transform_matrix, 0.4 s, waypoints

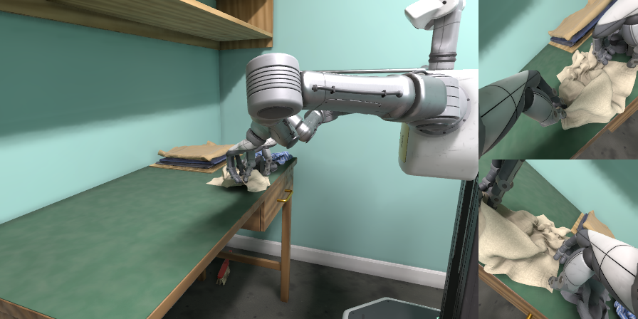R 613 -34 821, 2 0 -100, 98 18 3, 38, tips 14 23 134, 25 78 135, 6 78 135, -11 78 131. L 600 146 853, 0 0 -100, -99 16 0, 0, tips 16 -38 134, 25 -50 134, 6 -50 135, -11 -52 131. Base. Camera 194 1063 1171, 40 -88 -25, -91 -41 -1
right matrix: -0.181 0.983 0.025 0.613 0.984 0.180 0.005 -0.034 0.000 0.025 -1.000 0.821; gripper: 0.038; thumb: 0.014 0.023 0.134; index: 0.025 0.078 0.135; middle: 0.006 0.078 0.135; ring: -0.011 0.078 0.131
left matrix: -0.165 -0.986 0.004 0.600 -0.986 0.165 0.000 0.146 0.000 -0.004 -1.000 0.853; gripper: 0.000; thumb: 0.016 -0.038 0.134; index: 0.025 -0.050 0.134; middle: 0.006 -0.050 0.135; ring: -0.011 -0.052 0.131
base: 0.000 0.000 0.000

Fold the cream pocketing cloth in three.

right matrix: -0.181 0.983 0.025 0.613 0.984 0.180 0.005 -0.034 0.001 0.026 -1.000 0.814; index: 0.025 0.077 0.136
left matrix: -0.164 -0.986 0.003 0.600 -0.986 0.164 0.000 0.146 0.000 -0.003 -1.000 0.853; thumb: 0.022 -0.082 0.110; index: 0.017 -0.028 0.122; middle: 0.005 -0.038 0.127
